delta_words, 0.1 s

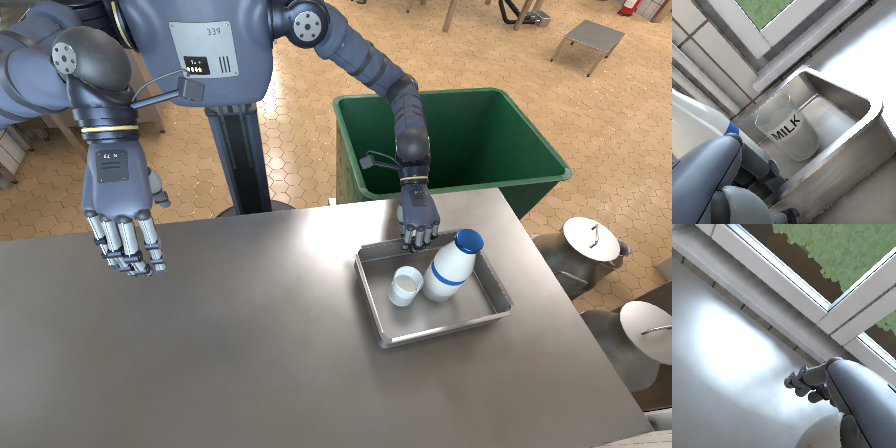R -232 405 273, 0 100 0, 19 0 -98, 96, tips 15 -12 123, 21 106 124, 4 106 125, -13 107 122, -28 104 102. L 195 615 402, 3 97 -26, -12 26 96, 0, tips 15 -41 123, 21 -53 125, 3 -52 126, -12 -52 121, -27 -54 109. Camera 651, 5 80 59, 100 -6 0

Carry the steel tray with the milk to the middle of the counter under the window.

R away 1 tipaway 0 L left 14 up 1 away 27 cw 1 open 1t504471485i498520491m502510494r500504498l500500500
